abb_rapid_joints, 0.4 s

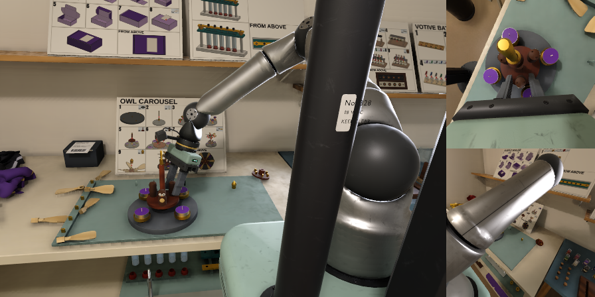R joints 13 60 55 109 -41 37 -60, 431 304 881, -18 33 -93, 87 50 0, 34. Torso joints 579. Camera -304 291 1295, 92 -17 -36, -16 -99 4
MoveAbsJ [12.7,59.6,55.1,109.0,-41.1,36.7,-60.3], vmax, fine, tool0;
g_MoveTo 34.4;
Set_torso [579.4];

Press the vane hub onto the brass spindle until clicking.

MoveAbsJ [17.2,56.6,58.3,109.1,-38.4,40.9,-62.6], vmax, fine, tool0;
